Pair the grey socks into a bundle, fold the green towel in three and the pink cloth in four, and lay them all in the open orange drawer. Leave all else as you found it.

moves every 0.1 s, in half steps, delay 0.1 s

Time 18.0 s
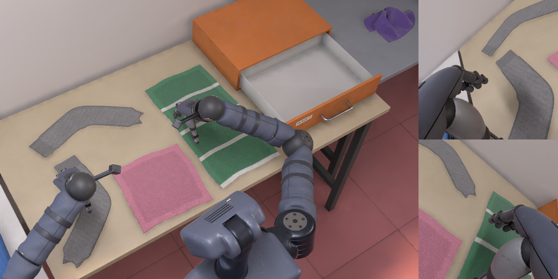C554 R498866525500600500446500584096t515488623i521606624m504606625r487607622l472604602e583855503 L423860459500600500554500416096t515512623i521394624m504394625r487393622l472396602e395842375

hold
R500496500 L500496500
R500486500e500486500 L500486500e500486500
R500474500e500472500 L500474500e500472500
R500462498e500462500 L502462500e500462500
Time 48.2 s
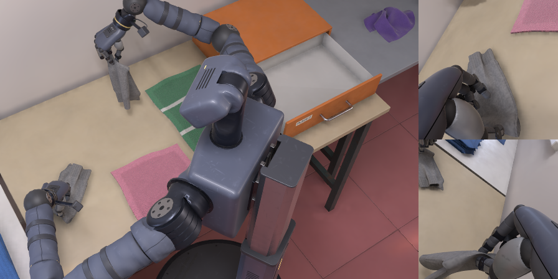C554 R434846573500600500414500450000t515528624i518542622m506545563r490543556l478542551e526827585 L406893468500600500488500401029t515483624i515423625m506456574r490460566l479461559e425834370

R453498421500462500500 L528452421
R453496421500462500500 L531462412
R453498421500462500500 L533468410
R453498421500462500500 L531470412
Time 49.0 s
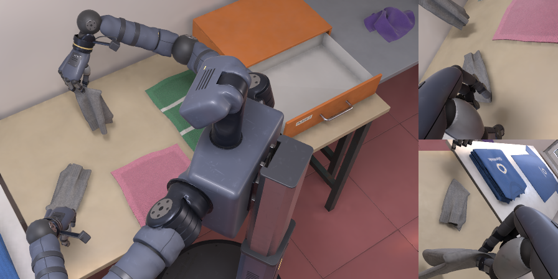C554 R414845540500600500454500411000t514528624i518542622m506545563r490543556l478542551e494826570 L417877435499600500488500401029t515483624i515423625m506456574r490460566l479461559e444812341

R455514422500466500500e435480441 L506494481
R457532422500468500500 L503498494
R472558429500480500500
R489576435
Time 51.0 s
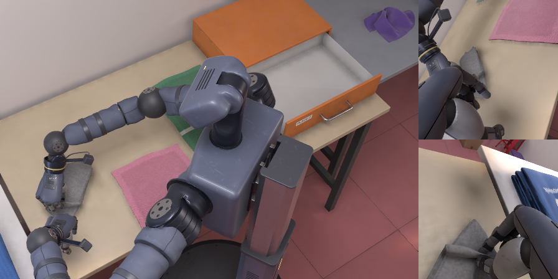C554 R402899469500600500481500402000t514529624i518542622m506545563r490543556l478542551e472841529 L419875429500600500488500401029t515483624i515423625m506456574r490460566l479461559e448808338

R500498500t504528490i505478486
R500496500t503519494i502490494m500499502r500499502l500499501e498492504
R500494500t501501500i498515503m500500506r500499503l501498505e497486506
R500494500t501489501i497528504m500499510r500498508l501498508e497486506
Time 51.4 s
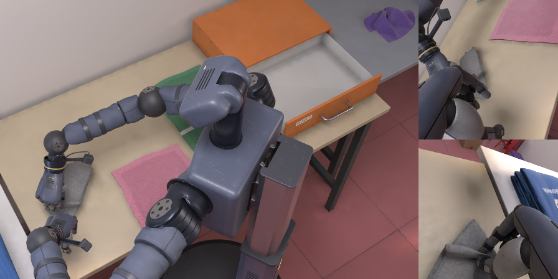C554 R402898469500600500481500402000t514529624i518543622m506544564r490543557l478541551e472840529 L419875430500600500488500401029t515483624i515423625m506456574r490460566l479461559e448808338

R500492500t502486501i497531502m500499509r500498507e497488506
Ri499523500m500500502e499490506
Rt500495500i499512499m500500502r500500502l500500502
R502498500t500499500i500504500r500500502
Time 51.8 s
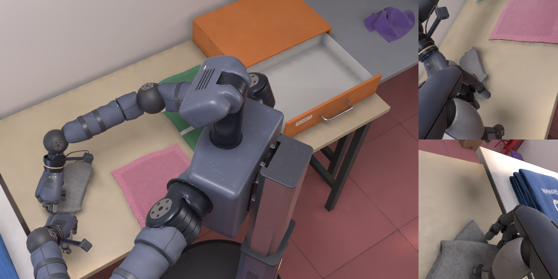C554 R402897469500600500481500402028t515517624i515575625m506544572r490540565l479539559e471838530 L419875430500600500488500401029t515483624i515423625m506456574r490460566l479461559e448808338

hold
hold
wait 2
R503476508e500480520 L494492497500496500500t500508500i500492500
R510452521 L485484494500492500500t500511500i500489500
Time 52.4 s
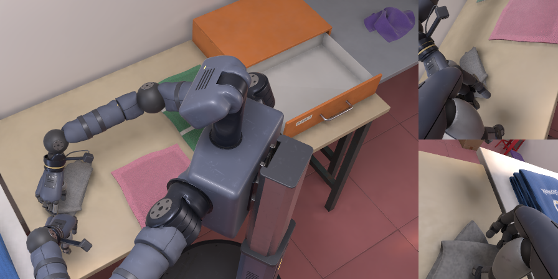C554 R402897469500600500481500402029t515516624i515577625m506543574r490540566l478539560e471837531 L419875429500600500488500401029t515484624i515423625m506456574r490460566l479461559e448808338

R523444550 L479476490500486500500t500510500
R538454574 L477472488500484500500
R544464592 L472468487500482500500
R548474595e552488587 L468464485500480500500
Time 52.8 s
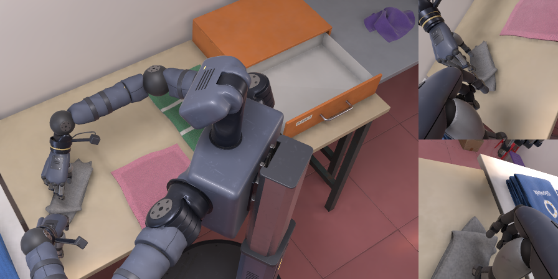C554 R408886481500600500481500402029t515516624i515577625m506543574r490540566l478539560e475833544 L414870427500600500499500400045t515494624i515412625m506456574r490460566l479461559e450806336

R548480595e555484583 L468464483500478500500
R548482595 L468464481500478500500
R546482596 L468464483500480500500
R546480596 L470466485500482500500
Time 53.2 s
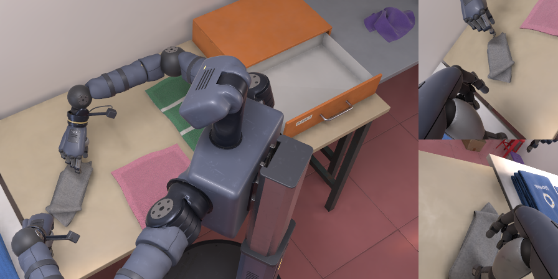C554 R418881502499600500481500402029t515516624i515577625m506543574r490540566l478539560e487830562 L407862423500600500515500401046t515495624i515412625m506456574r490460566l479461559e452804335

R547480598 L472470487500484500500
R546482594e562484550 L476474486500484500500
R541484584e555484540 L481478488498486500500
R536486573e546486531 L483482490498488500500
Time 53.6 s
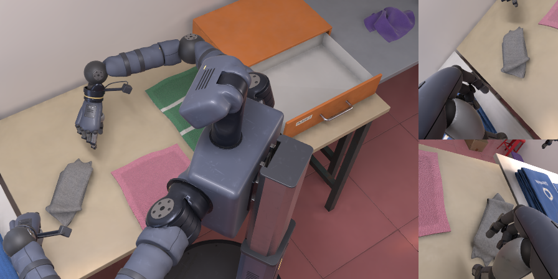C554 R428877523500600500481500402029t515516624i515577625m506543574r490540566l478539560e501828574 L401856420500600500527500404046t515495624i515412625m506456574r490460566l479461559e454802334

R528488555 L485486494500492500500
R520490540 L489488495500494500500
R510496521 L494492497
R503500508
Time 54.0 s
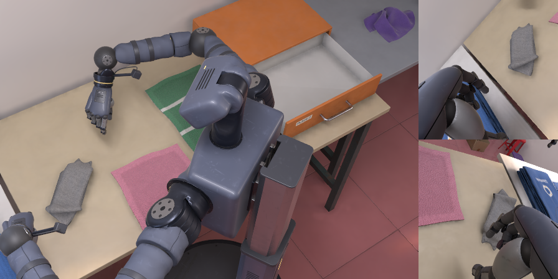C554 R434875534500600500481500402029t515516624i515577625m506543574r490540566l478539560e510826580 L398853419500600500533500405046t515495624i515412625m506456574r490460566l479461559e454802334

hold
hold
B500500499
B499500492
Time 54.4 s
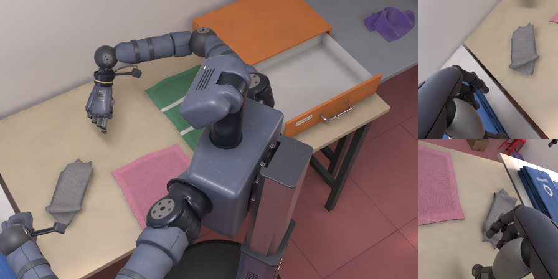C554 R434875534500600500481500402029t515516624i515577625m506543574r490540566l478539560e510826580 L398853419500600500533500405046t515495624i515412625m506456574r490460566l479461559e454802334

B499500480
R502500502 L502500502 B498500464
B497500451
R502500504 L501500506 B496500440
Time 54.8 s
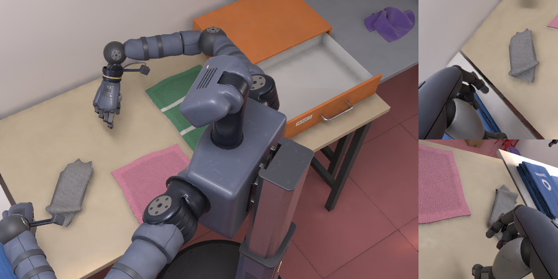C554 R441875541500600500474500404029t515516624i515577625m506543574r490540566l478539560e518826581 L397853429500600500525500403046t515495624i515412625m506456574r490460566l479461559e448802339

R504500502 B495500433
B495500428
B495500427
B495500429
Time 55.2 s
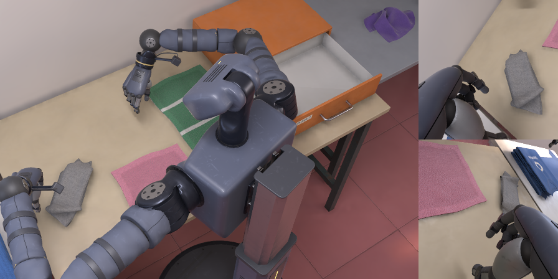C554 R464875557500600500455500411029t515516624i515577625m506543574r490540566l478539560e546826580 L397853456500600500505500400046t515495624i515412625m506456574r490460566l479461559e429802357

B496500434
B496500441
B497500451
B498500464
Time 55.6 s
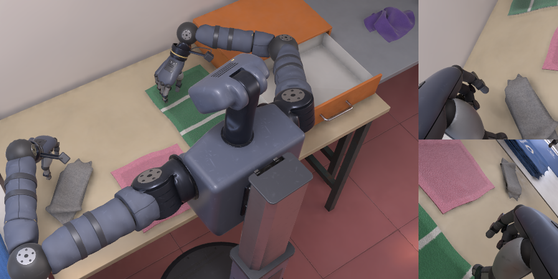C554 R487875568500600500438500421029t515516624i515577625m506543574r490540566l478539560e573826574 L403853481500600499486499401046t515495624i515412625m506456574r490460566l479461559e414802378

B499500479
R496500498 L498500498
L498500496
hold
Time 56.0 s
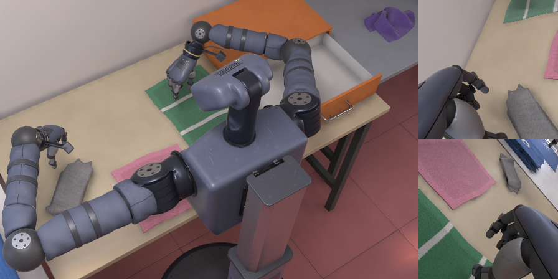C554 R494875570500600500434500425029t515516624i515577625m506543574r490540566l478539560e583826571 L405853488500600499481499402046t515495624i515412625m506456574r490460566l479461559e410802387

hold
hold
L502522502
L502546502500498500500
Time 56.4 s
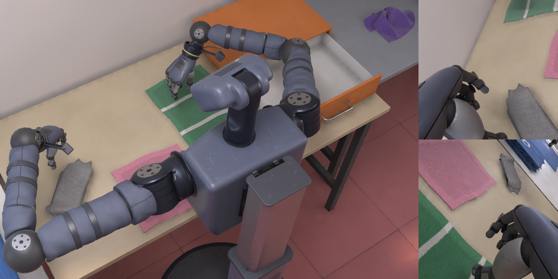C554 R493875570500600500434500425029t515516624i515577625m506543574r490540566l478539560e582826571 L405853488500600500481500402046t515495624i515412625m506456574r490460566l479461559e410802387

L502568502502496500500
L502582504
L502588504502498500500
L502590504502496500500
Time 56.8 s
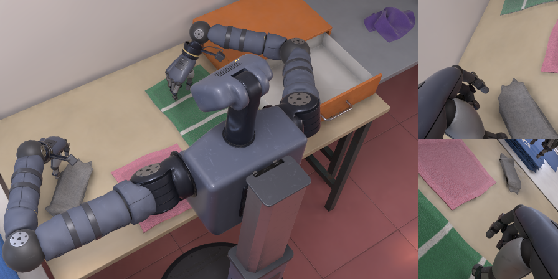C554 R493875569500600500434500425029t515516624i515577625m506543574r490540566l478539560e582826571 L405869488501600500483501402046t515495624i515412625m506456574r490460566l479461559e410804388

L502588504
L502584502
L502574500
L502564500
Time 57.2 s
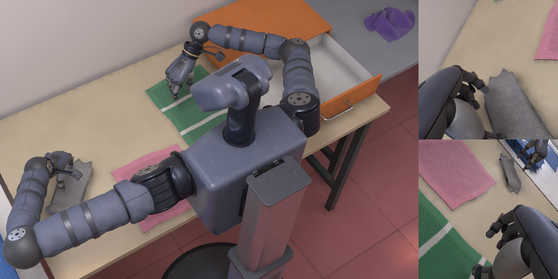C554 R493875570500600500434500425029t515516624i515577625m506543574r490540566l478539560e582826571 L406885489501600501484501401046t515495624i515412625m506456574r490460566l479461559e408809392

L500548500
L500534500
L500518500
hold
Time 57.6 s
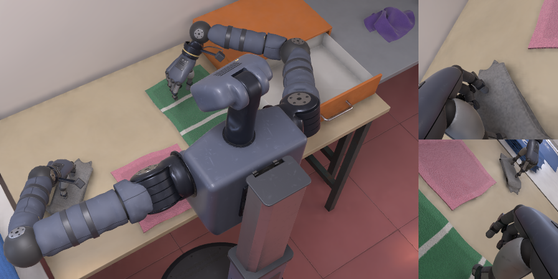C554 R493875570500600500434500425029t515516624i515577625m506543574r490540566l478539560e582826571 L406897489501600501484501401046t515495624i515412625m506456574r490460566l479461559e406813394

hold
hold
hold
hold
L500498500
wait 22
L501512506500496500500
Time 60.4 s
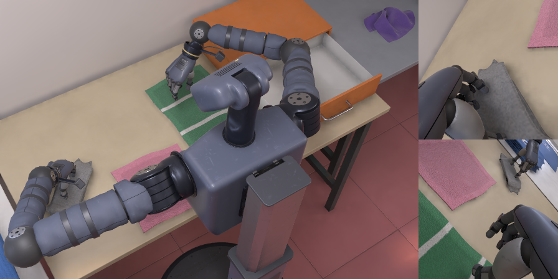C554 R493875570500600500434500425029t515516624i515577625m506543574r490540566l478539560e582826571 L406897489501600501484501401046t515495624i515412625m506456574r490460566l479461559e406814395

L501524510500494500500
L501524506
L500516502
hold
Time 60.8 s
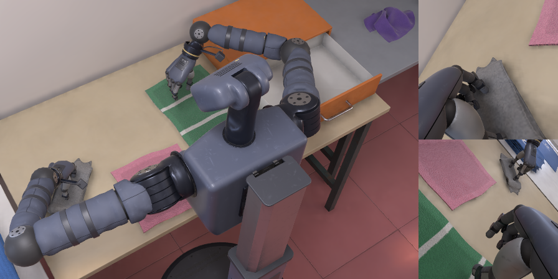C554 R493875570500600500434500425029t515516624i515577625m506543574r490540566l478539560e582826571 L406901490501600501487501401046t515495624i515412625m506456574r490460566l479461559e406816396

hold
Li499499500
hold
hold
L500506500i500499500
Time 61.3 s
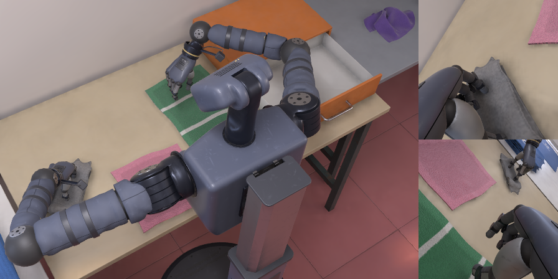C554 R493875570500600500434500425029t515516624i515577625m506543574r490540566l478539560e582826571 L406902490501600501487501401046t515495624i515412625m506456574r490460566l479461559e406816396

L500508500
L500510500
L500510498t501499500
L500510498
hold
Lt501498501i500499500
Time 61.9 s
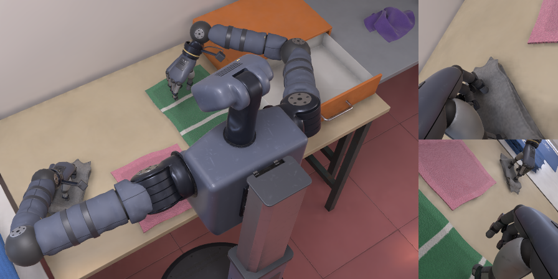C554 R494875569500600500434500425029t515516624i515577625m506543574r490540566l478539560e582826571 L406902490500600501487501401046t515495625i515412625m506456574r490460566l479461559e406817397

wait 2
Lt501496500i500505500
Lt500497500
Li500505500
Lt500496500i500505500
Li500505500
Li500505500
Lt500495500i500505500
L500512498i500505500
Li500505500
Lt500499500i500505500
Li501505500
Li501501500
L500510498t501489501i501510500m500500499r500500499
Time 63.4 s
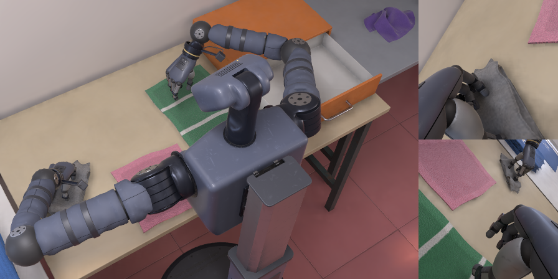C554 R494875570500600500434500425029t515516624i515577625m506543574r490540566l478539560e582826571 L406902491500600501487501401044t515496624i515418625m506456574r490460566l479461559e406817397

Lt501476499i502521497m500500497r500500497l500499498
Lt502466495i503531493l501500497
Lt502467494i503527493m500500497r500500497l501499497
L502512500502500500500t503473493i503520494m500500497r500500497l501499498
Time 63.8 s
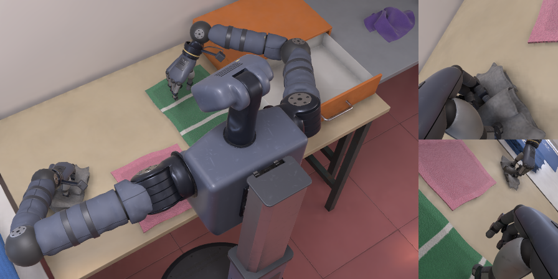C554 R494875569500600500434500425029t515516624i515577625m506543574r490540566l478539560e582826571 L406902490500600501487501401010t515474623i517441621m506456571r490460563l479461557e406817397

Lt502480494i502515495m500500497r500500497l501500498
Lt502480494i502516494m500500497r500500497l500500498
Lt502479493i502517493m500500497r500500497l500500498
Lt503478493i503518493m500500497l500500498
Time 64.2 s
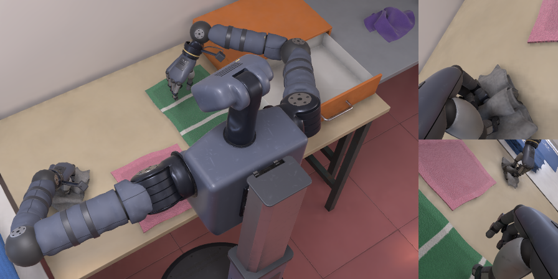C554 R494875569500600500434500425029t515516624i515577625m506543574r490540566l478539560e582826571 L406902490500600502487502401003t515469622i517445622m506456567r490460560l479460554e406817397

Lt503477492i504520492m500500497r500499498l500499498
L500496500t503476491i503521491m500500497
L500474500t503475491i501521490m500499498l500499499
L498446502498500500500i503522490r499499499l500499499
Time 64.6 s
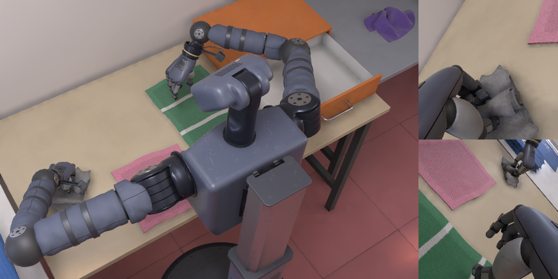C554 R493875570500600500434500425029t515516624i515577625m506543574r490540566l478539560e582826571 L406901490500600502487502401002t515468623i518446623m506456564r490459557l479459552e406816396

L500420502t503474490i503523489
L501408506498500500500t504473490r500499499
L501406510i504524488r500499499
L503430524494500501500t504472489
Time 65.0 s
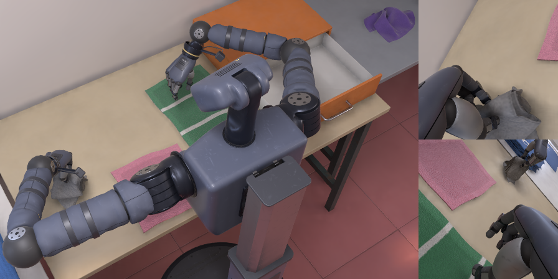C554 R493875570500600500434500425029t515516624i515577625m506543574r490540566l478539560e582826571 L406884491500600500487500401003t514468623i517446624m506455563r490458557l478458551e407811393

L507468548484500502500t504472489i504525488r500499499
L509510565474500503500t504471489
L508542572468500503500t504471488
L507560570464500504500t504470488i504525487
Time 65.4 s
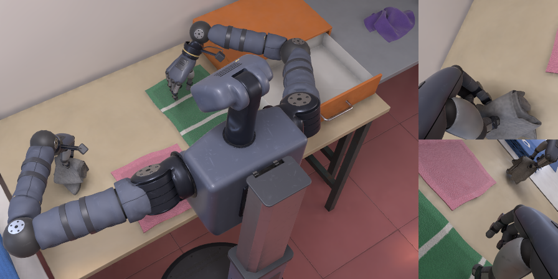C554 R493875569500600500434500425029t515516624i515577625m506543574r490540566l478539560e582826571 L407880501499599487487487402003t514469624i517447624m506455563r490457556l478458551e404817402

L509562567462500506500i504526487e492558630
L511556561466500506500t504469488e499538625
L508548555470502505500e508530610
L507538544476502505500t505468487
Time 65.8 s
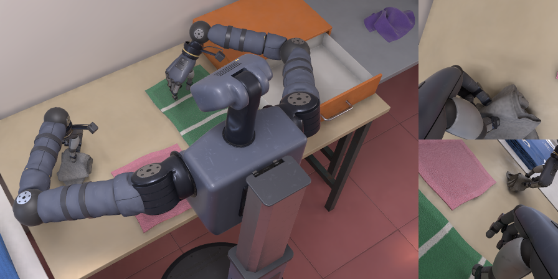C554 R493875570500600500434500425029t515516624i515577625m506543574r490540566l478539560e582826571 L409892514496592461488461409003t514469624i517448624m506455563r490457556l478458551e401829429

L506530534482500504500t505467486i505526486
L502520520488500503500
hold
hold
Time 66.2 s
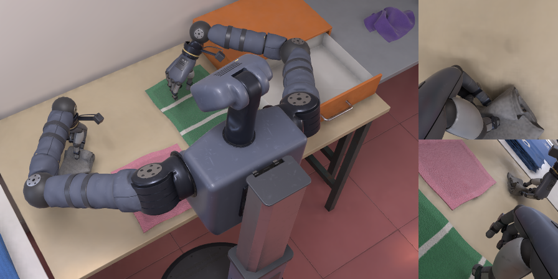C554 R493875570500600500434500425029t515516624i515577625m506543574r490540566l478539560e582826571 L410898520494587450489450414003t514469625i517448624m506455563r490457556l478458551e404833445

hold
L500500500500500500500
hold
Lt504470488i504523488r500500501
L500496500t503485495i502506496m500500502r500502502l501501503
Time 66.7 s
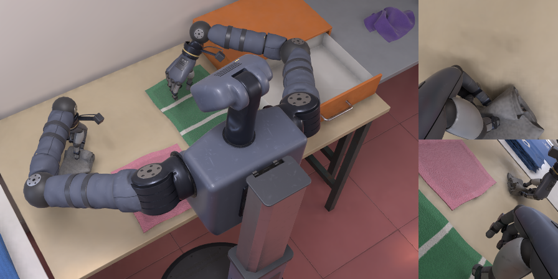C554 R493875570500600500434500425029t515516624i515577625m506543574r490540566l478539560e582826571 L410898520494587450489450414003t514469625i517448624m506455563r490457556l478458551e404833445

L500494500t502506500i499485501m500501507r500502506
L500494500t501514500i498480501m500501510l501502507
L500494500t501516500i497477500m500501508
L500494500t500512500i498484500m500500505r500500502l500501504
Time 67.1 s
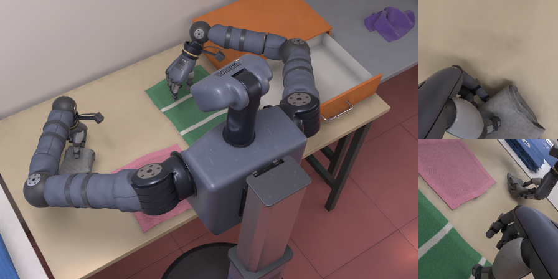C554 R493875570500600500434500425029t515516624i515577625m506543574r490540566l478539560e582826571 L410897520494587450489450414013t515474624i516435625m506456569r490459561l479460555e404833445

Lt500504500i499494500r500500502
L502498500i500501500l500500501
Lt500499500r500500502
Lt500499500r500500502
hold
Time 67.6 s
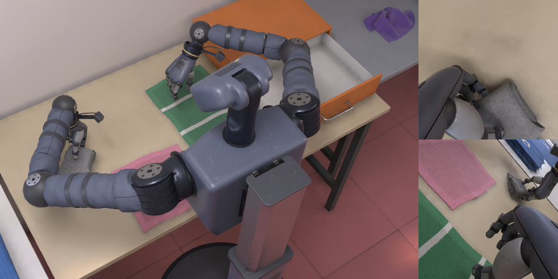C554 R493875570500600500434500425029t515516624i515577625m506543574r490540566l478539560e582826571 L410896520494587450489450414030t515484624i515423625m506456574r490460564l479461559e404833445

Lr500500501
hold
L500500498
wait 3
R503502512500508500500t500502500 L505480506t500499500i500501500
R509506527502518502500t500508499i500494499m500500499r500500499l501500499 L512462515502498500500t501492499i501507499m500500499r500500499l500500499
R512508539502528502500t500504500i500497500m499500500r500499500l501500500 L526456535508496499500t500497500i500503500m500501500r500500501l500500501
